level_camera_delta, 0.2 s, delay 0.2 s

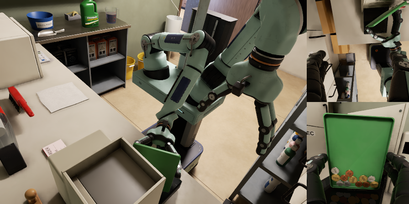R 71 584 390, -24 -5 -97, -97 0 24, 145, tips 0 -87 176, 15 80 178, -15 80 178. L 249 344 371, 0 100 0, -71 0 71, 152, tips 0 92 177, 15 -91 178, -15 -91 178. Camera 706, 8 62 78, 99 -12 0

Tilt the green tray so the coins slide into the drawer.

R500502510483500504485t500515503i500488503m500488503 L500500500
